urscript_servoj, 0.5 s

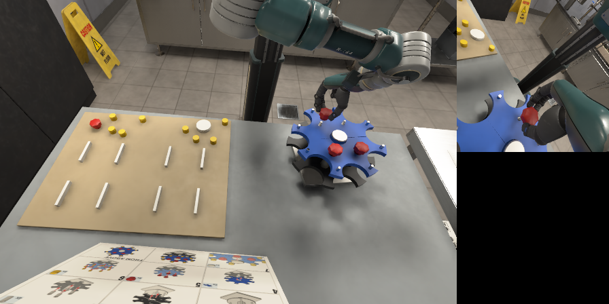R joints 91 18 -104 95 118 -93 -121, 407 6 183, 8 2 -100, -96 -26 -9, 27, tips 15 25 124, 23 67 125, 6 68 125, -10 43 56, -22 42 51. Torso joints 818. Base. Camera 808 -357 611, -58 13 -81, 17 98 4
servoj([1.5929, 0.3182, -1.8093, 1.6494, 2.0547, -1.6252, -2.1164])
rq_move(183)
set_thumb([0.015, 0.025, 0.124])
set_index([0.023, 0.067, 0.125])
set_middle([0.006, 0.068, 0.125])
set_ring([-0.010, 0.043, 0.056])
set_little([-0.022, 0.042, 0.051])
set_torso([0.818])
set_base([0.000, 0.000, 0.0000])

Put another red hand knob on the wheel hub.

servoj([1.5831, 0.3202, -1.8126, 1.6478, 2.0422, -1.6180, -2.1201])
rq_move(223)
set_thumb([0.016, 0.045, 0.118])
set_index([0.023, 0.058, 0.123])
set_middle([0.005, 0.057, 0.121])
set_ring([-0.010, 0.042, 0.056])
set_little([-0.021, 0.041, 0.051])
set_base([0.000, 0.000, 0.0001])
